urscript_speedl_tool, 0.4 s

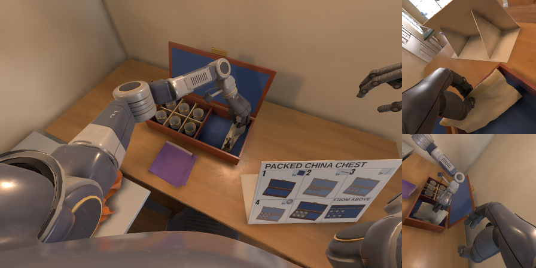R 416 278 265, -19 97 18, -69 -26 67, 42, tips 15 18 125, 24 75 125, 6 75 125, -10 40 66, -21 39 60. L 152 555 390, 6 100 -4, -79 7 61, 0, tips 17 -45 120, 23 -59 125, 7 -58 124, -11 -43 56, -22 -42 51. Base. Head 9 59. Camera 1477, 0 86 52, 100 0 0

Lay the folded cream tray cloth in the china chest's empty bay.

speedl(in_tool([0.000, 0.000, 0.000, 0.00, 0.00, 0.00]), a=5) # right
rq_move(144) # right
set_thumb([0.000, 0.000, 0.000]) # right
set_index([0.000, 0.000, 0.000]) # right
set_middle([0.000, 0.000, 0.000]) # right
set_ring([0.000, 0.000, 0.000]) # right
set_little([0.000, 0.000, 0.000]) # right
speedl(in_tool([0.008, 0.032, 0.025, 0.03, 0.01, 0.00]), a=5) # left
rq_move(255) # left
set_thumb([0.000, 0.000, 0.000]) # left
set_index([0.000, 0.000, 0.000]) # left
set_middle([0.000, 0.000, 0.000]) # left
set_ring([0.000, 0.000, 0.000]) # left
set_little([0.000, 0.000, 0.000]) # left
set_base([0.000, 0.000, 0.000])
set_head([0.00, 0.00])
